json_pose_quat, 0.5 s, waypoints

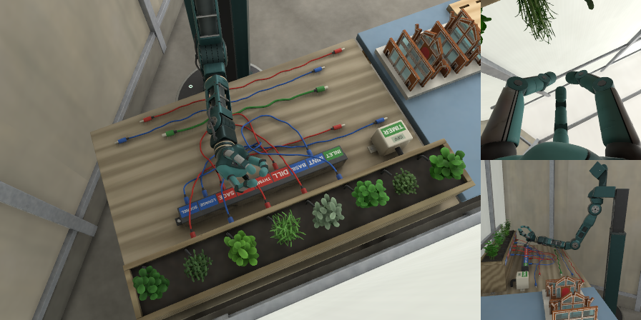R 664 180 262, 52 55 66, -85 29 44, 18, tips 0 -17 152, 15 9 152, -15 9 153. Base. Camera 938 197 1057, -36 -6 -93, -6 100 -4
{"arm": {"position": [0.664, 0.180, 0.262], "rotation": [0.688, -0.039, 0.413, 0.596], "gripper": 0.018, "thumb": [0.000, -0.017, 0.152], "index": [0.015, 0.009, 0.152], "middle": [-0.015, 0.009, 0.153]}, "base": [0.000, 0.000, 0.000]}

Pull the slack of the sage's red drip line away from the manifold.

{"arm": {"position": [0.654, 0.195, 0.246], "rotation": [0.539, 0.269, 0.276, 0.749], "index": [0.015, 0.009, 0.153]}}
